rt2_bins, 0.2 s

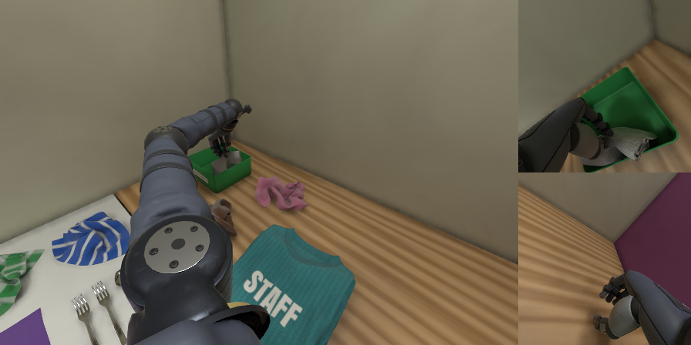R 410 -319 118, 17 -2 -98, 98 -5 17, 30, tips 15 24 124, 21 69 125, 4 70 125, -12 70 122, -27 72 109. L 309 828 148, 6 -13 -99, 43 -89 14, 0, tips 5 -36 123, 21 -46 124, 7 -54 127, -13 -50 123, -28 -49 109. Base. Head 63 35. Camera 90 79 591, 37 73 -58, 89 -45 0

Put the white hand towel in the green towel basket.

0 128 128 128 128 128 128 175 128 128 128 128 128 128 128 128 128 128 128 128 128 128 128 126 134 118 137 132 125 255 128 128 128 128 128 128 128 128 128 128 128 128 128 128 128 128 128 128 128 128
